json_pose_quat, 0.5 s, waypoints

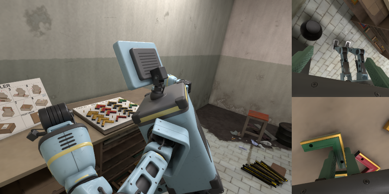R 197 -763 915, 0 0 -100, -77 -63 0, 20. L 371 381 1043, 1 -26 -97, 0 -97 26, 110. Base. Camera 64 816 1486, 14 -93 -34, -98 -19 11
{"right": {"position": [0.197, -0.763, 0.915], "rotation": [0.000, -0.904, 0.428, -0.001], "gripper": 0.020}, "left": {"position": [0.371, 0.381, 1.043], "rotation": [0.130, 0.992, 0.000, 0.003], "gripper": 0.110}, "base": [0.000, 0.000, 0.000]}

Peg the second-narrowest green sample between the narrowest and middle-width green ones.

{"right": {"position": [0.225, -0.696, 0.965], "rotation": [0.002, -0.961, 0.275, -0.001], "gripper": 0.000}, "left": {"position": [0.371, 0.382, 1.042], "rotation": [0.128, 0.992, -0.002, 0.004]}}
